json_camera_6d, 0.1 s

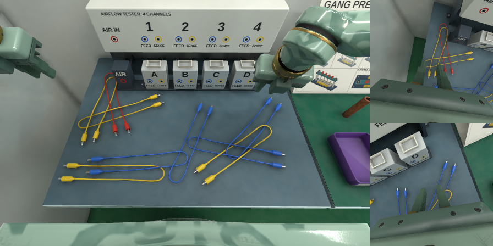R 222 -96 485, 7 20 98, 98 16 -10, 26. L -337 -120 413, 0 19 98, 100 1 0, 26. Base. Head 0 59. Camera 507, 0 -51 -86
{"right": {"position": [0.222, -0.096, 0.485], "rotation": [0.177, -0.967, 0.185, 0.982, 0.161, -0.098], "gripper": 0.026}, "left": {"position": [-0.337, -0.120, 0.413], "rotation": [0.011, -0.981, 0.194, 1.000, 0.010, -0.002], "gripper": 0.026}, "base": [0.000, 0.000, 0.000], "head": [0.002, 1.030]}

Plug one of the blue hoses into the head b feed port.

{"right": {"position": [0.179, -0.086, 0.510], "rotation": [0.244, -0.955, 0.171, 0.966, 0.225, -0.124], "gripper": 0.026}, "left": {"position": [-0.337, -0.120, 0.414], "rotation": [0.010, -0.981, 0.194, 1.000, 0.010, -0.003], "gripper": 0.026}, "base": [0.000, 0.000, 0.000], "head": [0.002, 1.029]}
